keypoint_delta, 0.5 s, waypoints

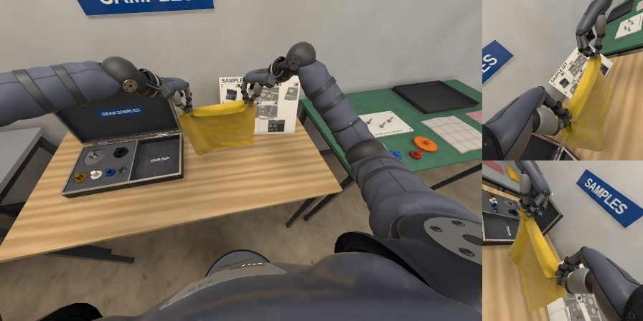R 31 354 525, -16 98 12, -77 -20 60, 0, tips 14 44 124, 24 56 126, 6 60 125, -10 43 56, -22 42 51. L -187 352 479, 9 98 17, -46 20 -86, 0, tips 12 -40 125, 25 -47 125, 6 -52 125, -10 -43 56, -22 -42 51. Base. Head -13 54. Camera 682, 0 81 58, 100 0 0

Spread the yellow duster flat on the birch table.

R513601428506500495506501495t503521491i497488495m499492497r500500500l500500500 L518601428495501494495502494t505476490i495509496m499511495r500500499l501501501 B500500500
